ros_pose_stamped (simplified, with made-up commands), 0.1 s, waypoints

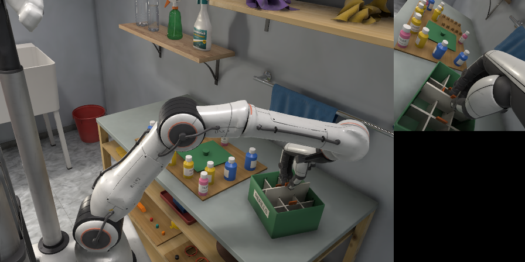R 637 -94 143, 0 8 -100, 22 97 8, 0, tips 21 57 177, 33 77 178, 8 77 178, -15 61 79, -31 60 72. Base. Camera -40 -658 787, 44 75 -50, 88 -48 4
pose: {position: {x: 0.6366, y: -0.0938, z: 0.1430}, orientation: {x: -0.111, y: -0.993, z: -0.040, w: 0.002}}
gripper: {position: 0.0000}
thumb: {thumb_x: 0.0208, thumb_y: 0.0574, thumb_z: 0.1765}
index: {index_x: 0.0330, index_y: 0.0774, index_z: 0.1779}
middle: {middle_x: 0.0085, middle_y: 0.0773, middle_z: 0.1778}
ring: {ring_x: -0.0147, ring_y: 0.0610, ring_z: 0.0793}
little: {little_x: -0.0313, little_y: 0.0597, little_z: 0.0720}
base: {forward: 0.0000, left: 0.0000, turn_left: 0.000}

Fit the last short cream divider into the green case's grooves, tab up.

pose: {position: {x: 0.6367, y: -0.0929, z: 0.1203}, orientation: {x: -0.117, y: -0.992, z: -0.041, w: -0.004}}
thumb: {thumb_x: 0.0220, thumb_y: 0.0745, thumb_z: 0.1705}
index: {index_x: 0.0314, index_y: 0.0693, index_z: 0.1748}
middle: {middle_x: 0.0080, middle_y: 0.0690, middle_z: 0.1740}
ring: {ring_x: -0.0147, ring_y: 0.0608, ring_z: 0.0792}
little: {little_x: -0.0304, little_y: 0.0593, little_z: 0.0723}
base: {forward: 0.0004, left: -0.0008, turn_left: 0.000}
